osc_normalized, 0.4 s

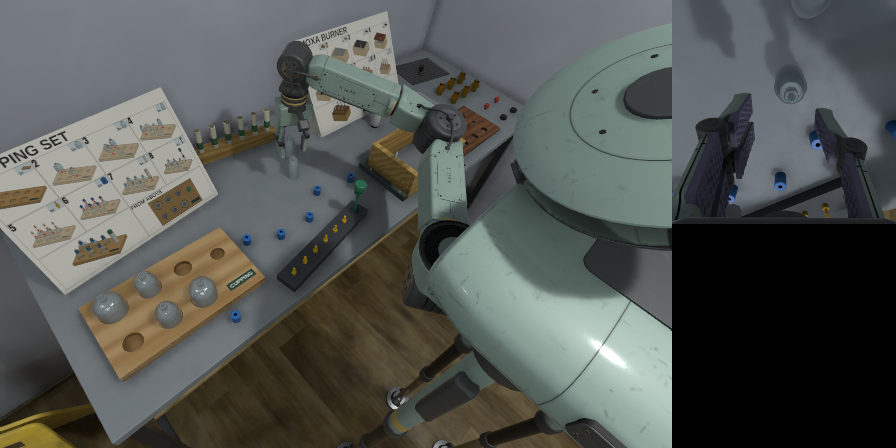R 765 -92 938, 1 0 -100, -34 -94 -1, 52. Base. Camera 164 408 1610, 39 -48 -79, -68 -73 11

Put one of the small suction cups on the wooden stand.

[0.011, -0.054, -0.094, -0.002, 0.013, 0.003, 0.13, 0.000, 0.000, 0.000]
